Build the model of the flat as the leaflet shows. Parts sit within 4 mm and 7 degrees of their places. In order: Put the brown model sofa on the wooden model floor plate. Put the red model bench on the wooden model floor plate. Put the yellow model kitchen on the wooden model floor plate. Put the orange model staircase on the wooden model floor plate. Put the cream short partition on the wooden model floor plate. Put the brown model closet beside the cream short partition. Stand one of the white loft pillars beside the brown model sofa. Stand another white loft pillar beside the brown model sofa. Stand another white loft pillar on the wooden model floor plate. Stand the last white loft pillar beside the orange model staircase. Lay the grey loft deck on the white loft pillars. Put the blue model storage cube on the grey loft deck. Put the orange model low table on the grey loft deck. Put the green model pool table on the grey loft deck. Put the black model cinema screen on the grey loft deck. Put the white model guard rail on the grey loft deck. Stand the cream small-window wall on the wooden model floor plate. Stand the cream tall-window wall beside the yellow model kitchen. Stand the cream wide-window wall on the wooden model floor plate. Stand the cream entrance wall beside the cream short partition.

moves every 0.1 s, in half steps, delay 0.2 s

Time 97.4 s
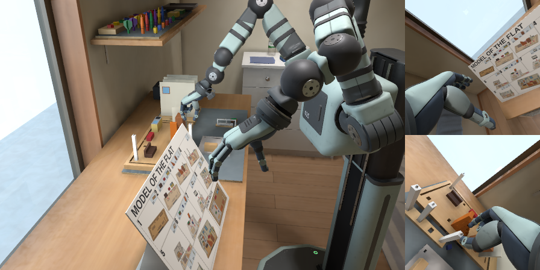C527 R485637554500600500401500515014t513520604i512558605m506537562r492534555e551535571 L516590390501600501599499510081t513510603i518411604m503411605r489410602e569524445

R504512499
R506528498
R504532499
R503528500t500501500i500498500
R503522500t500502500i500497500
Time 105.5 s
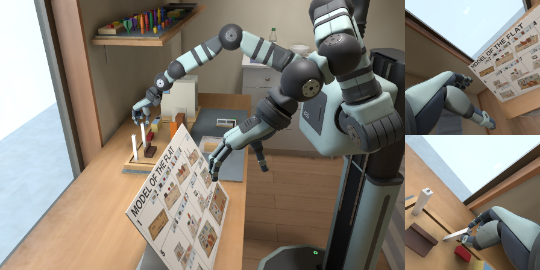C527 R438642554500600499402500521011t512523605i512556605m505537561r492534555e526558556 L516590390501600501599499510081t513510603i518411604m503411605r489410602e569524445

R528480508500498500500
R546494513500496500500
R558502518500496500500e529474539
R553506518500496500500
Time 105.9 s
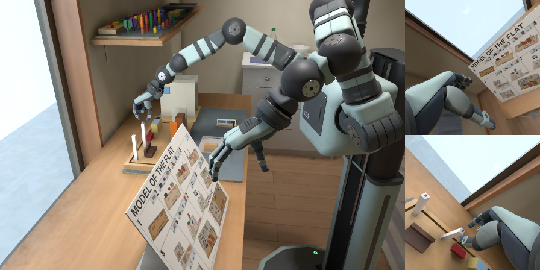C527 R442636555499600499402500520015t512521605i513558605m506537562r492534555e530551559 L516590390501600501599499510081t513510603i518411604m503411605r489410602e569524445

R537506512
R520504504
hold
R502498499
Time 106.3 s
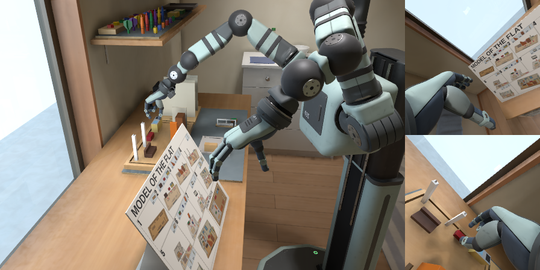C527 R451637559499600499402500518015t512520605i513559605m506537562r492534555e534548565 L516590390501600501599499510081t513510603i518411604m503411605r489410602e569524445

hold
R503496500
R503488500e496492498 L503488500e497490500
R503472500e496476498 L503472500e496474498
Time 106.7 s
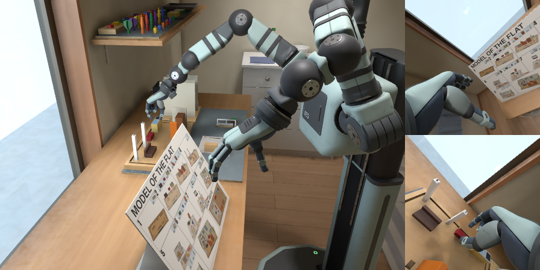C527 R451638559500600499402500518015t512520605i513559605m506537562r492534555e534548565 L516590390501600501599499510081t513510603i518411604m503411605r489410602e569524445

R502456499e497462497 L502458499e499462498
R502450499e499458498 L503452497e500458497
R502450499e499458498 L504450499e499458498
R503458500e496462498 L503460500e496460498
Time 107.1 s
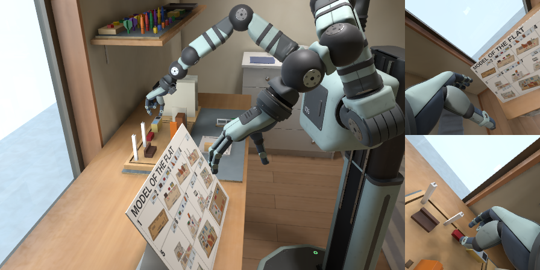C527 R451631559500600499402500518015t512520605i513559605m506537562r492534555e535540565 L516583390501600501599499510081t513510603i518411604m503411605r489410602e570517445

R503474500e493474498 L502476499e493470498
L502492499
hold
hold
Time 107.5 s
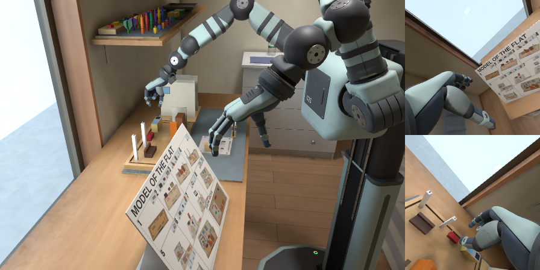C527 R451623559500600499402500518015t512520605i513559605m506537562r492534555e534534565 L516576390501600500599499510081t513510603i518411604m503411605r489410602e569510445

hold
hold
B499503500
B496512500
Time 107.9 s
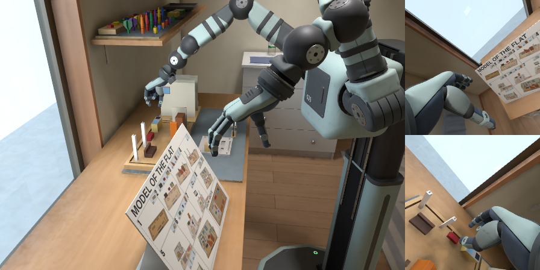C527 R451624559500600499402500518015t512520605i513559605m506537562r492534555e534534565 L516576390501600501599499510081t513510603i518411604m503411605r489410602e569510445

B491526500
B485539500
B482548501
B480554501
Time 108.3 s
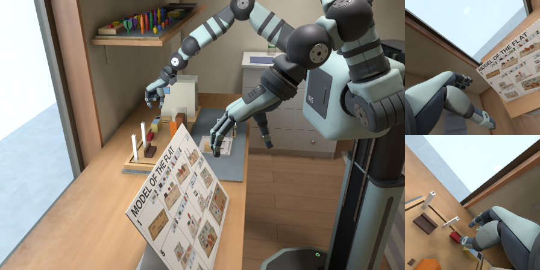C527 R454625553500600498402500518015t512520605i513559605m506537562r492534555e539534555 L519576385501600500599499510081t513510603i518411604m503411605r489410602e574510435

B480555501
B481551500
B485542500
B489531500
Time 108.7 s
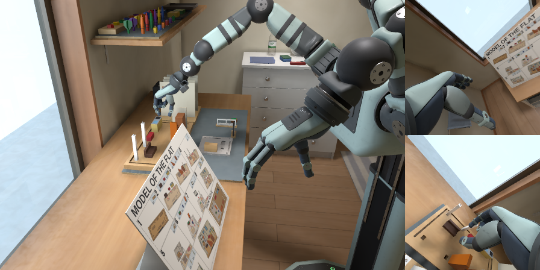C527 R466623528499600499402500517015t512520605i513559605m506537562r492534555e550534533 L531576360501600501599499511081t513510603i518411604m503411605r489410602e585510413

B493518501
hold
hold
hold
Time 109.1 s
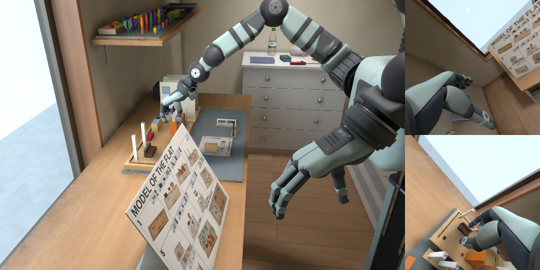C527 R471623517500600499401500517015t512520605i513559605m506537562r492534555e554534524 L537576348501600501599499511081t513510603i518411604m503411605r489410602e590510405

hold
hold
hold
hold
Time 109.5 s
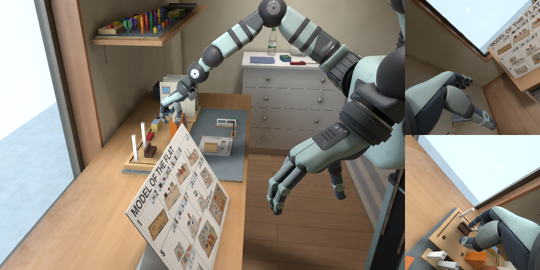C527 R471624519500600498402500517015t512520605i513559605m506537562r492534555e554534524 L536576350501600500599499511081t513510603i518411604m503411605r489410602e590510405

hold
hold
R514512504
R527526506500498500500
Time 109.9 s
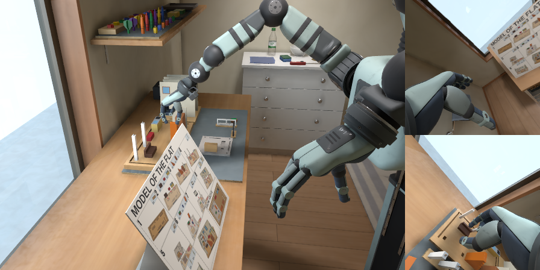C527 R471624518500600499401500517015t512520605i513559605m506537562r492534555e554534524 L537576350501600501599499511081t513510603i518411604m503411605r489410602e590510405

R536538508502496499500
R540546510
R532546509
R521538506
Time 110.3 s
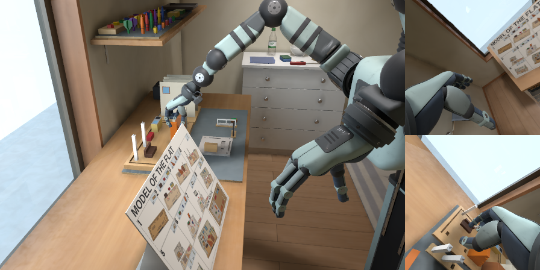C527 R477630519500600499401500515015t512520605i513559605m506537562r492534555e554535527 L537576350501600501599499511081t513510603i518411604m503411605r489410602e590510405

R511520501500498500500
R504506499
hold
hold
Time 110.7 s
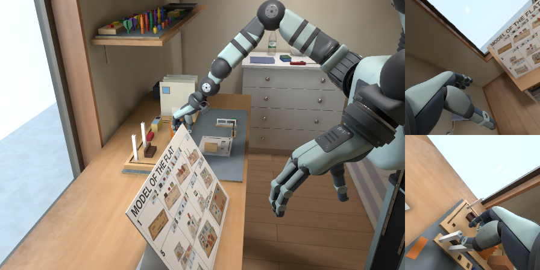C527 R480637521500600499401501515015t512520605i513559605m506537562r492534555e554538529 L536576350501600501599499511081t513510603i518411604m503411605r489410602e590510405

R504512499501500502500
R506526498
R506532498501500502500
R503528497t500503500i500499500
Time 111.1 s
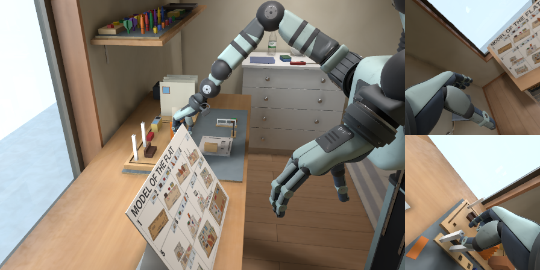C527 R481640520500600500401500515015t512520605i513559605m506537562r492534555e552539528 L537576350501600501599499511081t513510603i518411604m503411605r489410602e590510405

R502520499
R503512500t501507498i501495499m500499499r500500499
Rt500501500i500499500m500499501r500500501
Rt500501500r500500501
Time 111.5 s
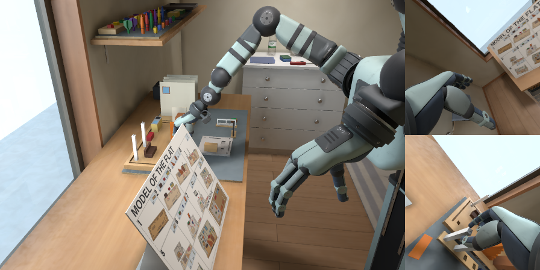C527 R480645520499600500401499515011t513524604i513557605m506537562r492534555e550542528 L536576350501600501599499511081t513510603i518411604m503411605r489410602e590510405

R502498499t500504499i500497499m500500499r500500499
Rt500501500i500498500m500501500r500501500
Rt500503500i500497500r500501500
Rt500502501i500498501r500500501
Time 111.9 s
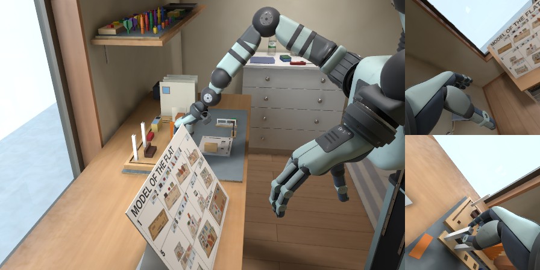C527 R481645520499600500401499515007t513526604i513555605m506537562r492534555e550542528 L537576350501600501599499511081t513510603i518411604m503411605r489410602e590510405

Rt500503500i500497500
Rt500504500i500496500
Rt499505500i500495500
Rt500501500i500499500
Rt501504499i501496499m500500499r500500499
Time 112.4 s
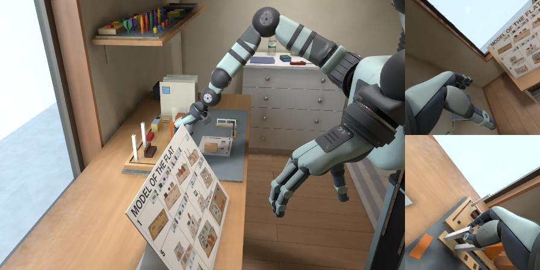C527 R481645520499600500401499515002t513529605i513552605m506537562r492534556e550542528 L537576350501600501599499511081t513510603i518411604m503411605r489410602e590510405

R503500500t501506498i501494498m500500497r500500497
Rt501508498i501493498
Rm500500497r500500497
Ri501493498m500500497
